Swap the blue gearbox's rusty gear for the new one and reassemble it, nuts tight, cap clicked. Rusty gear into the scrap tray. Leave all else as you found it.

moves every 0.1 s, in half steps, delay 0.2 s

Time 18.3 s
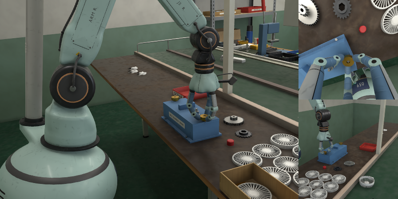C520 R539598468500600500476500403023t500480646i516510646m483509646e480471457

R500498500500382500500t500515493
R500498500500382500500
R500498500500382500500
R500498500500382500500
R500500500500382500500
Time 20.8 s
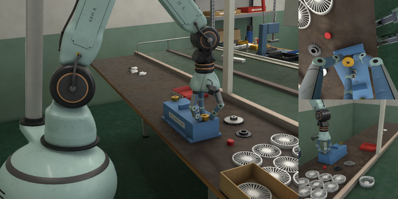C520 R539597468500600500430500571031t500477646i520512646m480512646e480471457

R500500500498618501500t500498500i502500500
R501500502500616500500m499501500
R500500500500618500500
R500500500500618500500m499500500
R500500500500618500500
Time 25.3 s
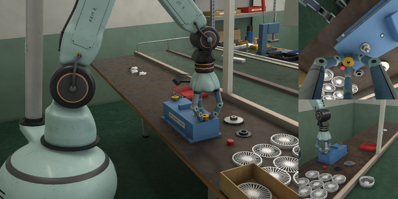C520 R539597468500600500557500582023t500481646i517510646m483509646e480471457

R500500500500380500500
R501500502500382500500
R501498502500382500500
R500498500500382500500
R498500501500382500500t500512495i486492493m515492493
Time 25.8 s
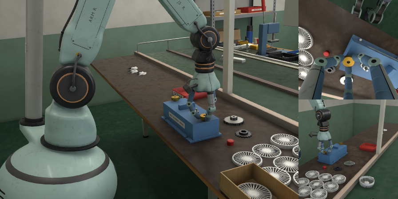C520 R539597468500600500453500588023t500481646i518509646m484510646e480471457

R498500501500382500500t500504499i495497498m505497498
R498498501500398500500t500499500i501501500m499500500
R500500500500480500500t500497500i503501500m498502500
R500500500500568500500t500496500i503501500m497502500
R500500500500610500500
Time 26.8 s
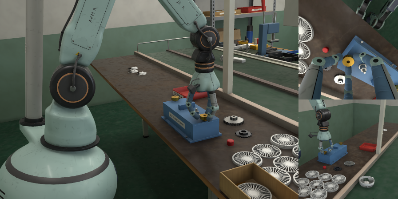C520 R539597468500600500489500599033t500475647i522512646m479513646e480471457

R500500500500618500500m499500500
R500500500500618500500
R500500500500616500500
R500500500500618500500
R500500500500618500500
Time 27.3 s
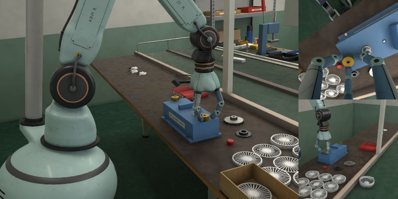C520 R539597468500600500578500563034t500475647i522512646m478513647e480471457

R500500500500616500500
R500500500500618500500
R499500498500618500500
R499500498500618500500
R500500500500618500500
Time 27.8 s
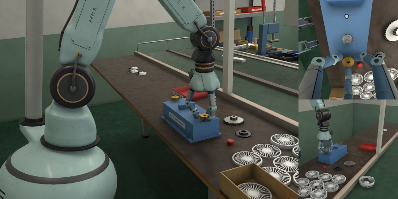C520 R539597468500600500591500459034t500475647i522512646m478513647e480471457

R500500500499618498500
R500500500499618498500
R500500500500618500500
R500500500500618500500
R500500500500618500500
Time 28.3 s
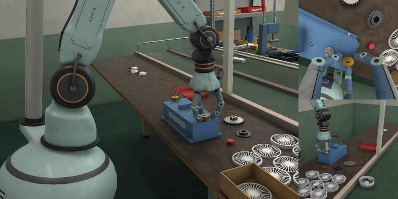C520 R539597468500600500504500400034t500475647i522512646m478513647e480471457

R500500500500616500500t500505500i496498500m504497500
R500500500500616500500
R500500500500610500500t500505500m504498500
R500500500500568500500t500501500i496498500m505498500
R500500500500524500500i496498500m505498500
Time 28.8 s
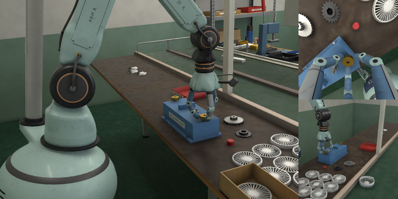C520 R539597468500600500411500455027t500479647i519511646m481511647e480471457

Rt500503499i499500500m501499499
Rt500509496i492496496m508494495
R500500500500492500500t500515493i484492491m515490490
R500500500500450500500t500518492i480489488m520487488
R500500500500406500500
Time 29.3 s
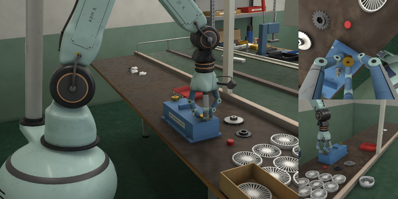C520 R539597468500600500410500457023t500480646i517509646m483510646e480471457

R498498501500388500500
R498498501500382500500
R498498501500382500500t500516492
R498498501500380500500
R498498499500382500500
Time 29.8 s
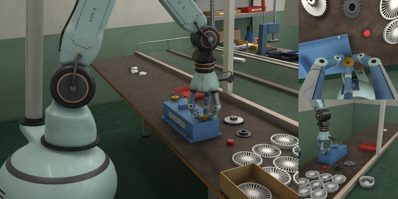C520 R539597468500600500487500401022t500481646i517509646m483510646e480471457

R499498498500382500500
R499498498500384500500
R499498498500382500500
R499498498500382500500
R499498498500380500500
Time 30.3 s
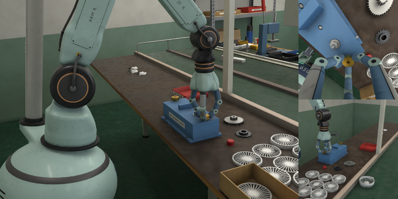C520 R539597468500600500583500444022t500481646i517509646m483510646e480471457

R499498498500382500500
R499498498500382500500
R501498498500382500500i481491489
R501498498500382500500
R502498499500384500500
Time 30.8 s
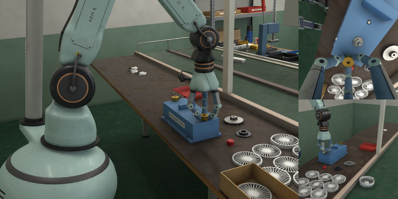C520 R539597468500600500587500550022t500481646i517509646m483510646e480471457

R502498499500382500500
R502498499500380500500
R502498499500382500500
R502498499500382500500
R500498500500382500500
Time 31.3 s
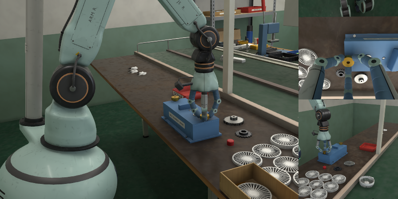C520 R539597468500600500495500600022t500481646i516509646m483510646e480471457

R500498500500382500500
R501498502500382500500t500512495i486493493m515490492
R501498502500382500500t500504499i495497498m505497498
R500498500500398500500t500499500i501501500m499501500
R500500500500480500500t500497500i503502500m497502500
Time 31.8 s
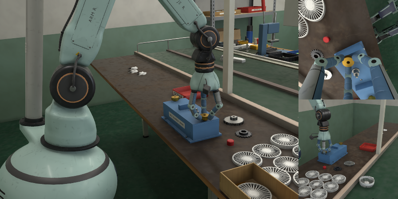C520 R539597468500600500408500540023t500481647i517510646m483510646e480471457

R500500500500568500500t500496500i503502500m497502500
R500500500500610500500
R500500500500618500500t500498500
R500500500500618500500
R498500501500618500500t500499500i501501500m499500500
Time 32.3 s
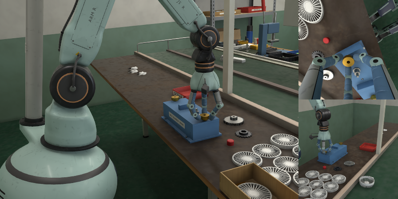C520 R539597468500600500447500585032t500476647i520512646m479512647e480471457

R498500501500618500500
R500500500500616500500t500499500i502501500
R502500499500616500500
R500500500500618500500
R500500500500618500500
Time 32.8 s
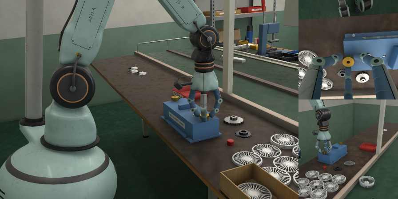C520 R539597468500600500543500590034t500475647i522513646m478512647e480471457

R500500500500618500500
R500500500500618500500
R500500500500618500500
R500500500500618500500
R500500500500618500500
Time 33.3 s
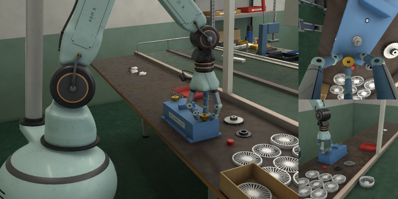C520 R539597468500600500600500502034t500475647i522513646m478512647e480471457

R500500500500616500500
R500500500500618500500
R500500500499618498500
R500500500499618498500
R500500500500616500500
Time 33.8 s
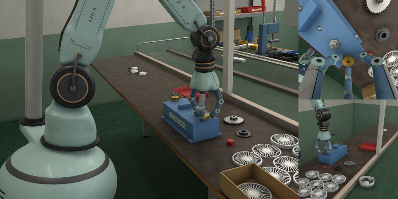C520 R539597468500600500546500411034t500475647i522513646m478512647e480471457

R500500500500618500500
R500500500500620500500
R500500500500620500500t500506500i496498500m504498500
R500500500500618500500
R500500500500610500500t500506500i496498500m504498500
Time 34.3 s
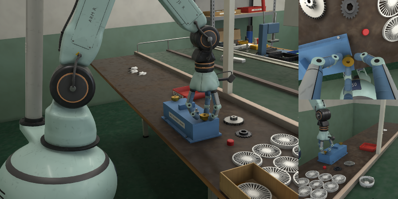C520 R539597468500600500433500426031t500477647i521512646m480512647e480471457

R500500500500568500500t500501499i496497500m505497500
Rt500500499i496497500m502499500
R498500501500504500500t500506498i496498498m505496498
Rt500513495i488494494m512492493
Rt500517493i483492490m517489489
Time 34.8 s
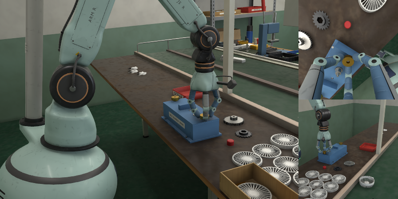C520 R539597468500600500409500460025t500479647i518510647m483510647e480471457

R500500500500492500500t500513495i486493493m514491492
R500500500500450500500t500513494i485493492m514490492
R500498500500406500500t500514494i485492492m515490491
R498498501500386500500i484491491m517489490
R498498501500384500500t500516492i482490490m519488489
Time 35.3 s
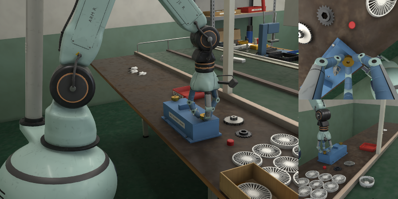C520 R539597468500600500437500423023t500481647i517510646m483510646e480471457

R498498501500382500500t500517492i481490489m519488488
R500498500500382500500
R499498498500382500500t500516492
R499498498500382500500
R499498498500382500500
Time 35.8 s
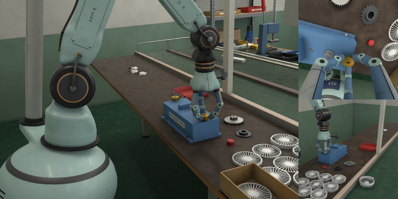C520 R539597468500600500541500409023t500481646i517510646m483510646e480471457

R499498498500380500500
R499498498500380500500
R499498498500382500500
R499498498500382500500
R499498498500382500500
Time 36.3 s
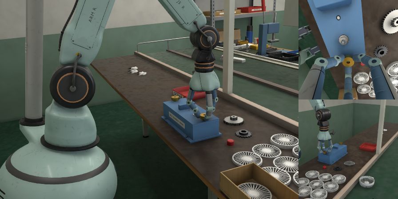C520 R539597468500600500599500485022t500481646i517510646m483510646e480471457

R502498499500384500500
R502498499500382500500
R502498499500382500500
R502498499500382500500
R502498499500382500500
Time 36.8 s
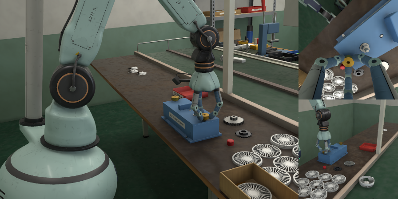C520 R539597468500600500558500582022t500481646i517510646m483510646e480471457

R502498499500382500500
R500498500500382500500
R500498500500382500500
R501498502500382500500
R501498502500384500500t500512495i486493493m515490492
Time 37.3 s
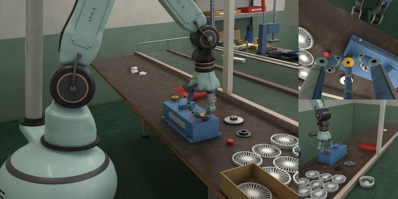C520 R539597468500600500452500588022t500482646i517510646m483510646e480471457

R500498500500382500500t500504499i495497498m505497498
R500498500500398500500t500499500i501501500m499501500
R501500502500480500500t500497500i503501500m497502500
R501500502500568500500t500496500i504502500m497502500
R498500501500610500500
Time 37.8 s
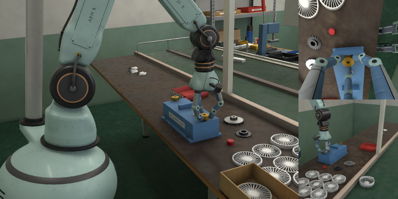C520 R539596468500600500404500527027t500479647i519511646m481511647e480471457

R498500501500618500500t500497500i501501500
R500500500500618500500
R502500499500618500500m499500500
R500500500500618500500t500499500i501500500
R500500500500618500500
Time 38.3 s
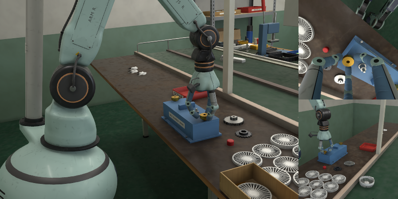C520 R539596468500600500489500599033t500475647i521512646m479512647e479471457

R500500500500618500500
R500500500500616500500
R500500500500616500500
R500500500500618500500
R500500500500620500500
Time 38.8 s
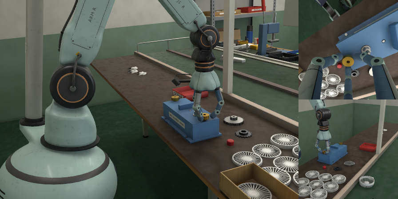C520 R539596468500600500577500564034t500475647i522512646m478512647e480471457

R500500500500618500500
R499500498500616500500
R499500498499616498500
R500500500499618498500
R501500502500618500500
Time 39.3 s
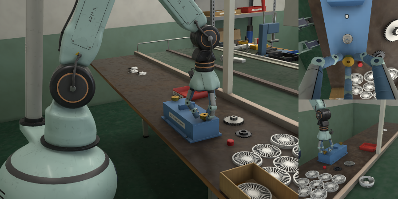C520 R539596468500600500586500449034t500475647i522512646m478512647e479471457

R500500500500618500500
R500500500500618500500
R500500500500618500500
R500500500500616500500
R500500500499618498500
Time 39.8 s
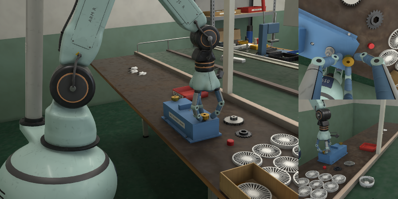C520 R539596468500600500504500400034t500475647i522512646m478512647e480471457

R500500500499618498500t500506500i496498500m505498500
R500500500500618500500
R500500500500610500500t500506500m505497500
R500500500500568500500t500500499i496498501m505497500
R500500500500524500500t500502499i499500500m502498499
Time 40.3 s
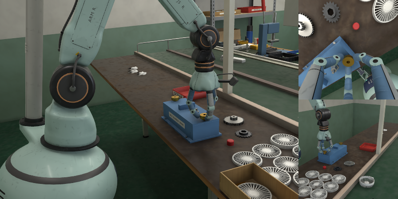C520 R539596468500600500411500455026t500480647i519511647m482511647e479471457

R500500500t500508497i491495496m509494495
Rt500514495i486492492m514490492
R500500500500492500500i486492492m514490492
R500500500500452500500
R500498500500410500500m514490492
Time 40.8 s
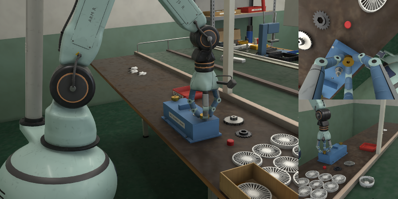C520 R539597468500600500412500453023t500481647i517511646m483511647e480471457

R500498500500390500500t500513494i486491492m516490491
R500498500500386500500t500514493i484489491m517489490
R500498500500384500500t500516492i482488489m519488488
R500498500500386500500
R500498500500386500500m519487488
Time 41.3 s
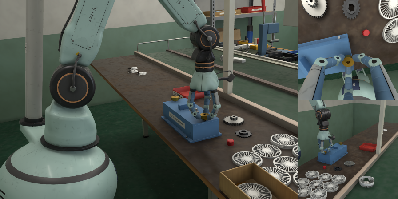C520 R539597468500600500495500400023t500481646i517511646m484511646e480471457

R500498500500386500500
R500498500500388500500
R500498500500384500500
R500498500500384500500
R500498500500386500500
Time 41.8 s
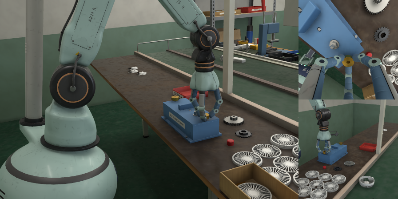C520 R539596468500600500585500448022t500481646i517510646m484510646e480471457

R500498500500386500500
R500498500500386500500
R500498500500386500500
R500500500500386500500
R500500500500384500500
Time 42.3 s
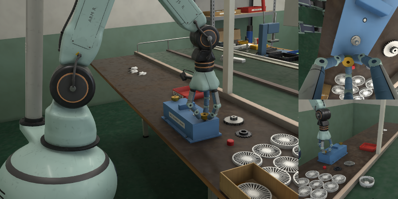C520 R539596468500600500587500550022t500481646i517510646m484511646e479471457

R500498500500386500500
R500496500500386500500
R500496500500394500500i483487489
R500498500500434500500
R500500500500478500500
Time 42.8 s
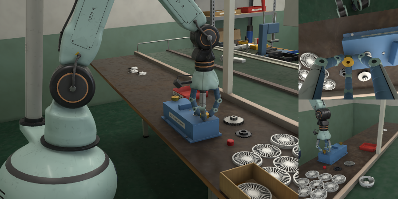C520 R539596468500600500510500600022t500481646i517510646m484511646e479471457

hold
hold
R500488500m517486489
R499478498
R500476492500512500500i483489490m516486490
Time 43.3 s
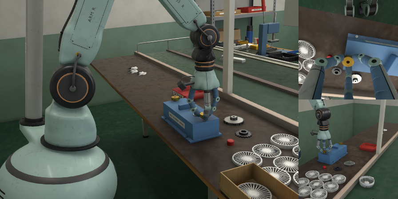C520 R539595468500600500500500600022t500481646i517509646m484510646e478471457

R500478485500526500500
R504486478498550501500
R504494470498572501500
R504500463500582500500
R504502463500582500500
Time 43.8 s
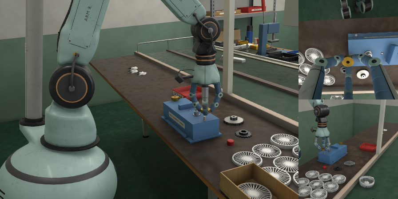C520 R540590463500600500535500594022t500481647i517509646m484510646e476469455

R502504464500584500500
R502508464500584500500
R504516463500582500500
R505524465498576501500
R505534472498562501500
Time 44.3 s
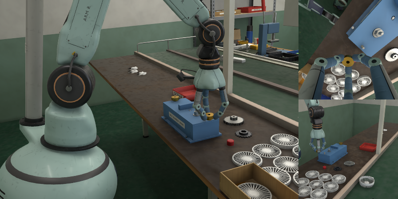C520 R541592453500600500591500541022t500481647i517510646m484510646e478470453

R502546479499546498500
R502560485499532498500
R501570489500526500500
R500562494500516500500
R499544496500506500500
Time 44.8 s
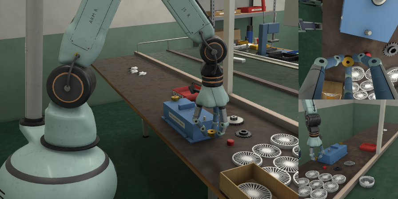C520 R542608447499600500600501498022t500481647i517509646m484510646e489475452

R499528498499502498500
R500518500
R500510500i484488490m515486490
hold
hold
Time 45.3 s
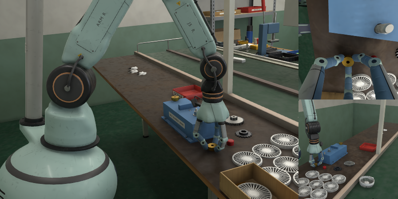C520 R542614447500600500600500497022t500481647i517509646m484510646e494478452

hold
Rt500508497i492494496m508493496
Rt500501500i500500501m501500500
Rt500498500i502501500m498501500
Rt500496500i503502500m497502500
Rt500494499i505503499m495502499
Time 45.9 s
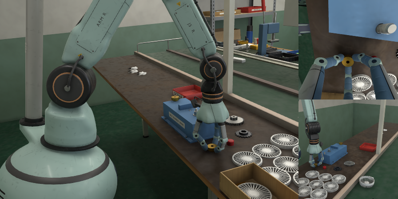C520 R542614447500600500600500497027t500478647i519510646m482511647e494478452

Ri505503500m495502500
Ri503502501
hold
R500490500
R500474500
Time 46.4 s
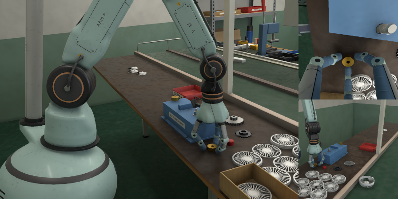C520 R542614447500600500600500497037t500473646i523513647m477513646e494478452

R499454504501502502500t500501500
R498438509501506502500
R496426516500514500500
R491424525500520500500
R487436543500532500500
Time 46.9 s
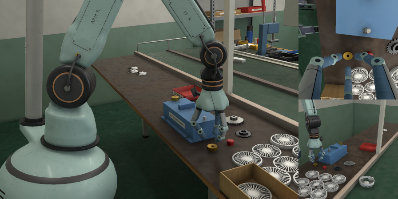C520 R541599449500600500599500490037t500474646i523513647m477513646e484472452

R483456559500544500500
R479472574501556502500
R474484586501566502500
R473490595500572500500
R471492595502576499500
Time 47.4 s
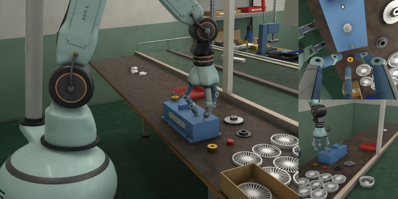C520 R536589466500600499586500449037t500474646i523513647m477513646e472468455

R471492595502576499500
R471492597502576501500
R471494597502576501500
R471494597502576499500
R472492599502576499500
